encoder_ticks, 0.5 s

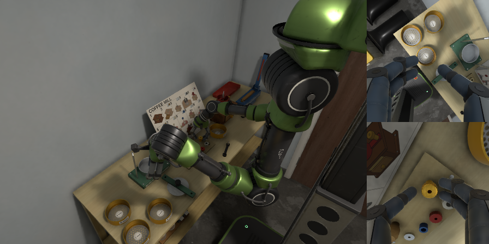R joints -6 11 67 30 -47 131, 570 -129 839, 0 0 -100, -76 -65 0, 34, tips 0 -26 145, 12 25 147, -12 25 147. L joints 42 -5 138 45 -104 115, 401 396 1156, 26 15 -95, 75 -65 10, 30, tips 0 24 146, 12 -23 147, -12 -23 147. Torso joints 791. Base. Camera -14 707 1765, 51 -59 -62, -76 -65 -1
1979,2175,2806,2387,1515,3541,34,0,-26,145,12,25,147,-12,25,147,2528,1991,3620,2559,869,3352,30,0,24,146,12,-23,147,-12,-23,147,791,0,0,2048

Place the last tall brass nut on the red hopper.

1979,2174,2807,2386,1516,3540,21,0,-18,145,12,17,146,-12,17,146,2528,1991,3620,2559,869,3352,30,0,25,146,12,-23,146,-12,-23,147,791,0,0,2048
